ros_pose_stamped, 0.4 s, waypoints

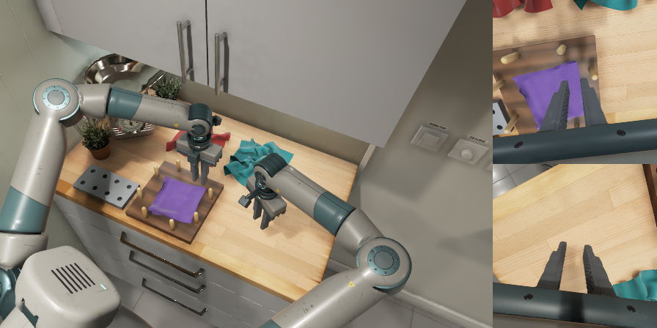R 556 -179 97, -1 0 -100, 54 84 0, 29. L 600 54 115, -5 0 -100, 0 -100 0, 20. Base. Camera 15 -303 1092, 57 20 -79, 41 -91 6
right_pose: {position: {x: 0.5557, y: -0.1791, z: 0.0972}, orientation: {x: -0.282, y: -0.959, z: -0.001, w: 0.005}}
right_gripper: {position: 0.0290}
left_pose: {position: {x: 0.6001, y: 0.0541, z: 0.1155}, orientation: {x: 1.000, y: -0.001, z: -0.026, w: 0.000}}
left_gripper: {position: 0.0200}
base: {forward: 0.0000, left: 0.0000, turn_left: 0.000}

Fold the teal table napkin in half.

right_pose: {position: {x: 0.6739, y: -0.1821, z: 0.0730}, orientation: {x: -0.521, y: -0.853, z: -0.003, w: 0.003}}
left_pose: {position: {x: 0.6001, y: 0.0541, z: 0.1155}, orientation: {x: 1.000, y: -0.001, z: -0.026, w: 0.001}}
